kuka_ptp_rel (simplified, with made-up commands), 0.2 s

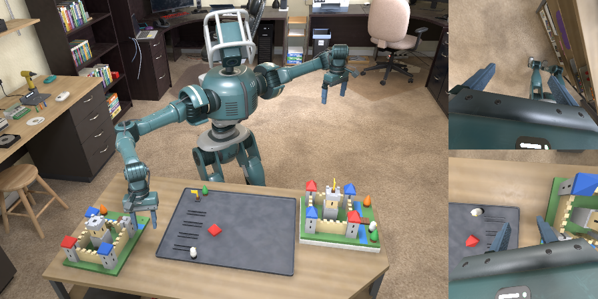R joints 79 87 -75 77 -96 84 19, 415 -628 145, 17 -10 -98, -47 -88 1, 54. L joints 120 71 -87 111 -69 115 -135, 358 342 315, 0 0 -100, 0 -100 0, 110. Torso joints 415. Base. Camera 1262 -794 1006, -71 42 -57, 54 84 -5

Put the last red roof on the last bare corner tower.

R: PTP_REL {A1 -1.74, A2 -1.37, A3 -0.16, A4 5.75, A5 0.91, A6 -0.16, A7 0.45}
L: PTP_REL {A1 0.03, A2 0.00, A3 0.02, A4 0.05, A5 0.03, A6 0.02, A7 0.05}
